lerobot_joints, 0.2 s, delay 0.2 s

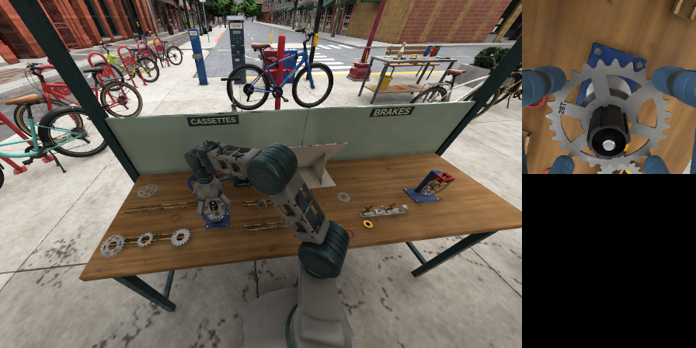R joints 17 -66 33 80 0 67 -103, 515 291 118, 0 0 -100, -88 47 0, 106, tips 0 -63 157, 63 0 157, 0 62 157, -62 0 157. Torso joints 595. Base. Head -8 42. Camera 23 152 724, 74 -10 -67, -14 -99 0
{"j1.pos": 17.1, "j2.pos": -65.9, "j3.pos": 33.0, "j4.pos": 79.6, "j5.pos": -0.2, "j6.pos": 67.4, "j7.pos": -102.9, "grip.pos": 66, "thumb_x.pos": 0.0, "thumb_y.pos": -63.0, "thumb_z.pos": 157.2, "index_x.pos": 62.7, "index_y.pos": 0.0, "index_z.pos": 157.3, "middle_x.pos": 0.0, "middle_y.pos": 62.1, "middle_z.pos": 157.3, "ring_x.pos": -62.0, "ring_y.pos": 0.0, "ring_z.pos": 157.2, "t1.pos": 594.8, "forward.pos": 0.0, "left.pos": 0.0, "turn_left.pos": 0.0, "pan.pos": -7.8, "tilt.pos": 42.0}

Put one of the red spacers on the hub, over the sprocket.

{"j1.pos": 17.1, "j2.pos": -64.8, "j3.pos": 27.3, "j4.pos": 79.1, "j5.pos": -0.4, "j6.pos": 73.7, "j7.pos": -100.5, "grip.pos": 52, "thumb_x.pos": 0.0, "thumb_y.pos": -51.7, "thumb_z.pos": 157.2, "index_x.pos": 51.3, "index_y.pos": 0.0, "index_z.pos": 157.3, "middle_x.pos": 0.0, "middle_y.pos": 49.8, "middle_z.pos": 157.3, "ring_x.pos": -50.4, "ring_y.pos": 0.0, "ring_z.pos": 157.3, "t1.pos": 594.8, "forward.pos": 0.0, "left.pos": 0.0, "turn_left.pos": 0.0, "pan.pos": -7.8, "tilt.pos": 42.0}
